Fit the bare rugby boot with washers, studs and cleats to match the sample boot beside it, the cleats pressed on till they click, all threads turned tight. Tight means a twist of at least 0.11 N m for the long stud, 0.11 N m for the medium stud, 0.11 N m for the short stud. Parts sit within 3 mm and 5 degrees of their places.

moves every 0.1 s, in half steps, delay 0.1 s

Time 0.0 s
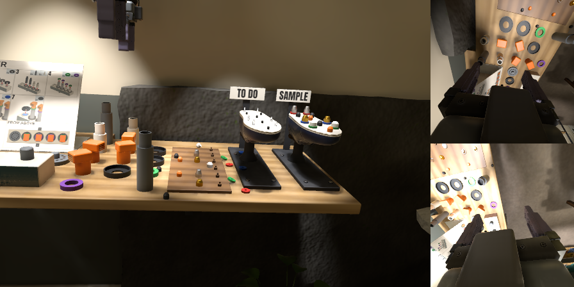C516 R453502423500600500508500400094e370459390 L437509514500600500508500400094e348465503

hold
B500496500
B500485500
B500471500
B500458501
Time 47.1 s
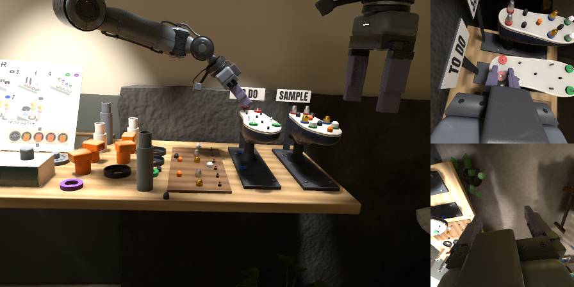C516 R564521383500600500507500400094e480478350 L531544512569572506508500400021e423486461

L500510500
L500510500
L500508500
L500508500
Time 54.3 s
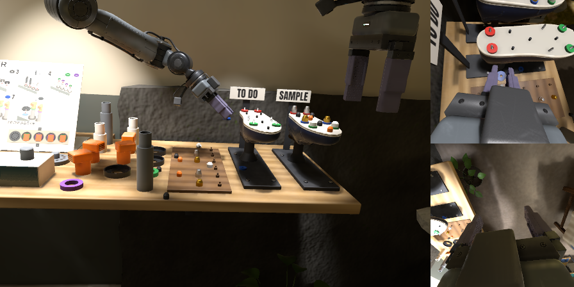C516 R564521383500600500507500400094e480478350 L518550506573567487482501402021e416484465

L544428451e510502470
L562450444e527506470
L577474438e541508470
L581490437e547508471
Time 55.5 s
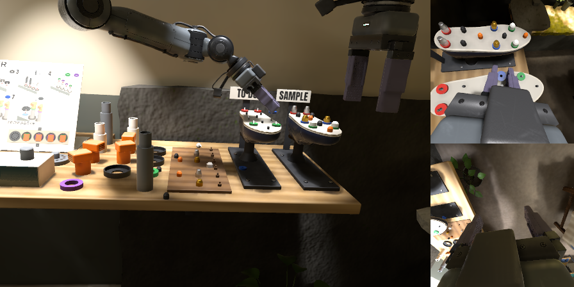C516 R564521383500600500507500400094e480478350 L547541480573567487482500402021e430486451

L500500500
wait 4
L500504500499500501500
L499508499
L499508499
L499510499
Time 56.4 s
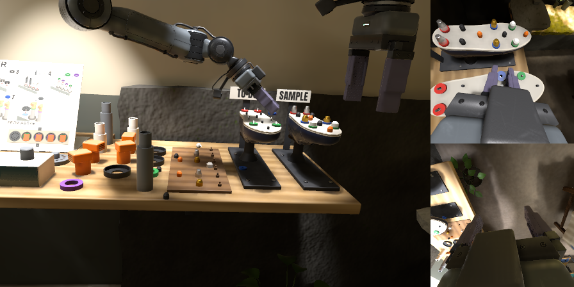C516 R564521383500600500507500400094e480478350 L547542480573567486482499402021e430486451

L500510500
L501508501
L499508501
L499510501
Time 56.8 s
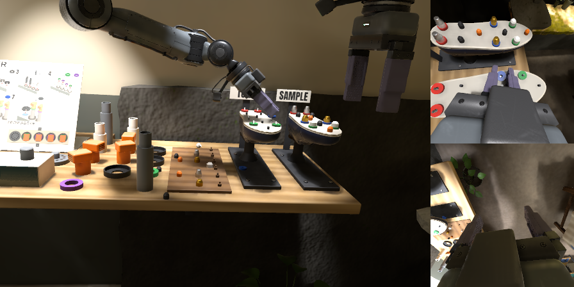C516 R564521383500600500507500400094e480478350 L547544480573567486482499402021e430486451

L500510500
L501508499
L500508500
L499508501
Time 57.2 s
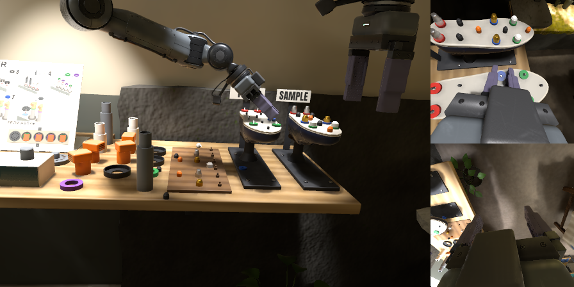C516 R564521383500600500507500400094e480478350 L547546480573567486482499402021e430486452

L500506500
L500502500
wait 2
L500502500500500500510
L500502500500500500508
hold
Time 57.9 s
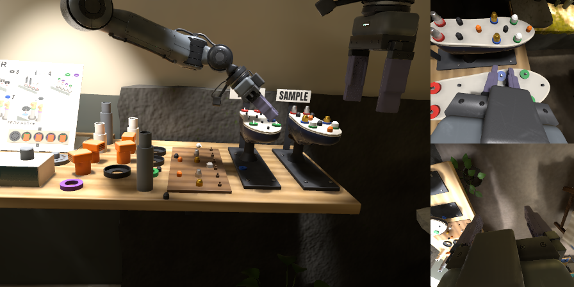C516 R564521383500600500507500400094e480478350 L547547480573567486482500402021e430486452

hold
L500498500
L501486499
L497472500
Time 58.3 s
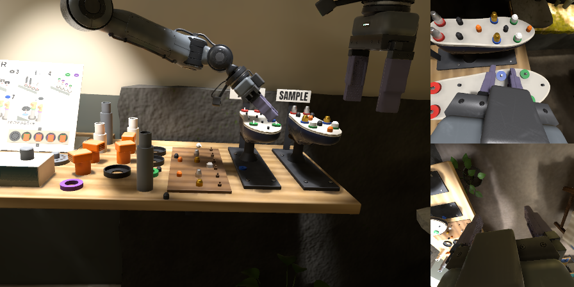C516 R564521383500600500507500400094e480478350 L547546480573567486482500402029e430486452

L483456503
L463448508e472496489
L433464512500502500503e455492488
L412490517e439488490
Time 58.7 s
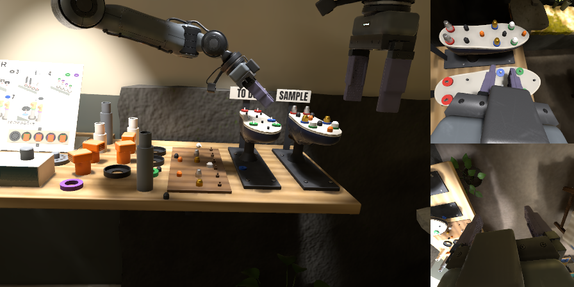C516 R564521383500600500507500400094e480478350 L541537481573567486482500402029e426486450

L405518512
L411540507
L428562501
L451580498
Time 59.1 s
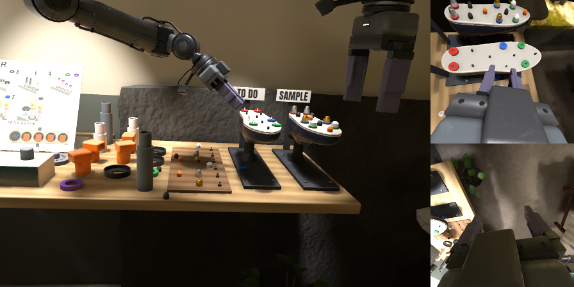C516 R564521383500600500507500400094e480478350 L523541483573567486481500402032e413482448

L479592498
L500598500e530512516
L518594502e547516521
L525588500
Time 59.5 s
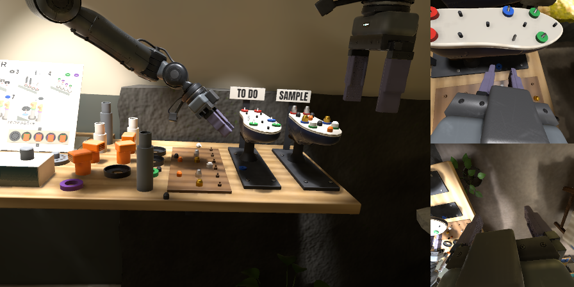C516 R564521383500600500507500400094e480478350 L518563483573567486481499402032e413483450

L528572500
L525552497
L520532497
L514518497
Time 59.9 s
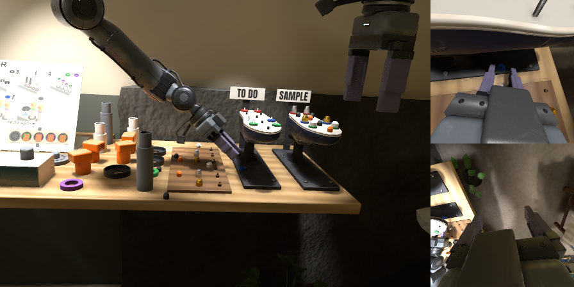C516 R564521383500600500507500400094e480478350 L524577483573567486481499402032e424486456

hold
hold
hold
hold
hold
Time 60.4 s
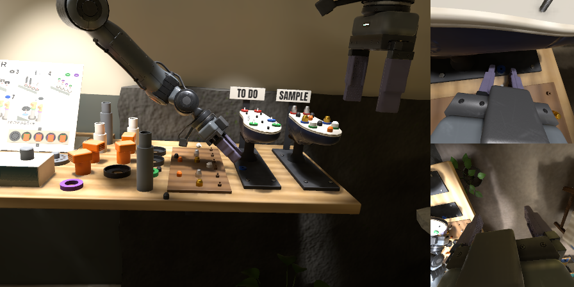C516 R564521383500600500507500400094e480478350 L525579483573567486481500402032e426486458

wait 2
L507506499
L516512499
L520514497501498499500
L518516496
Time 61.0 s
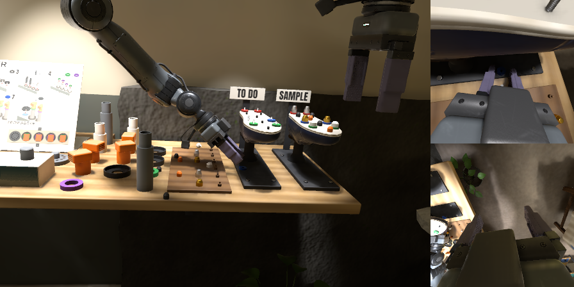C516 R564521383500600500507500400094e480478350 L527580483573567486481500402032e428486458

L516514496
L513510499
L508508500
hold
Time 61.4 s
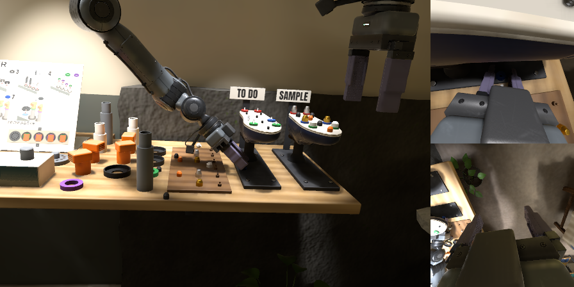C516 R564521383500600500507500400094e480478350 L531583482574566487482500402032e432487460

L500502500
L500502500500500500486
hold
hold
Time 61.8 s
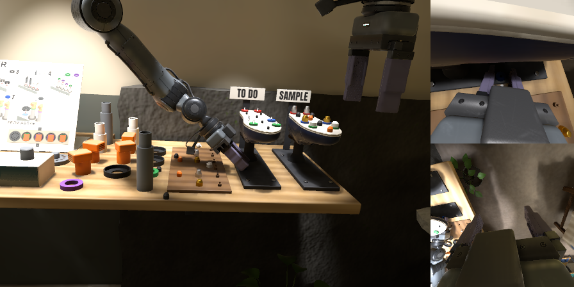C516 R564521383500600500507500400094e480478350 L531584482574566487482500402032e433487460

hold
hold
hold
L499500501500500500494
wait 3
L493488501
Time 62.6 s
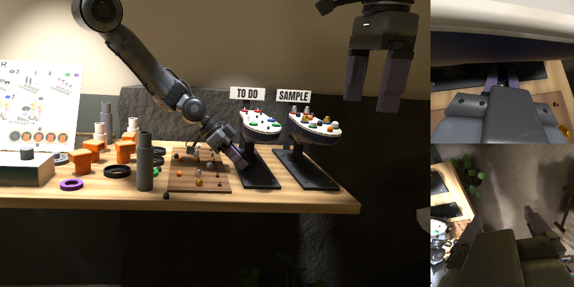C516 R564521383500600500507500400094e480478350 L531584482574566487482500402022e433487460

L482474501
L463456500500502500500
L452438497500506500500
L449422497500508500500e434486470
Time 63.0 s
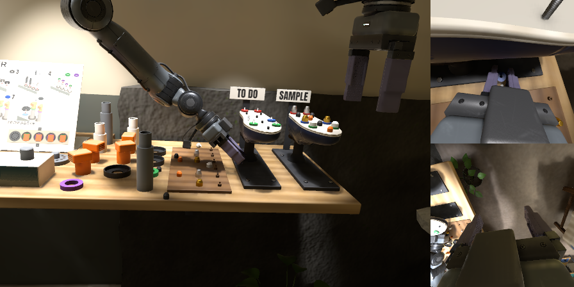C516 R564521383500600500507500400094e480478350 L527578482573567486481500402022e426486457

L458410494499510499500e441484474
L477404494497512500500e453488487
L496398496499512501500
L518400499500514500500
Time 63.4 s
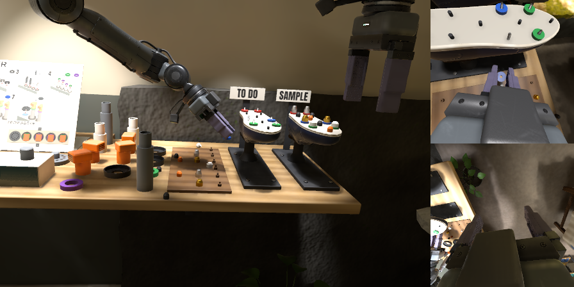C516 R564521383500600500507500400094e480478350 L517559481572567481475500403022e413483452

L533408499499514499500
L548426497499510499500
L555450493499508499500
L548486486499506499500
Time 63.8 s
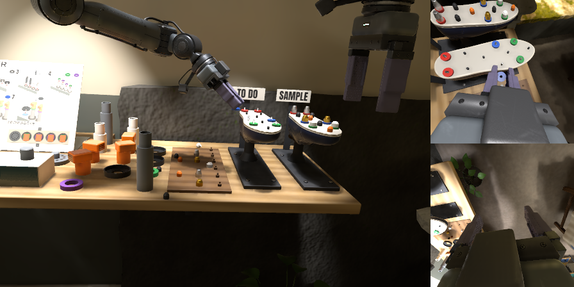C516 R564521383500600500507500400094e480478350 L524539481570567475466500406022e414484457

L531514483500504500500e528506497
L513524487
L504520496500502500500
L500512500
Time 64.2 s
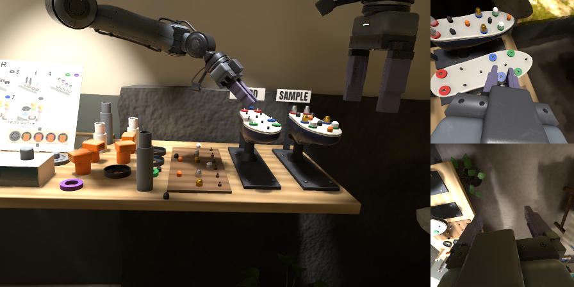C516 R564521383500600500507500400094e480478350 L531539478569567472463500407022e420485458

hold
hold
hold
hold
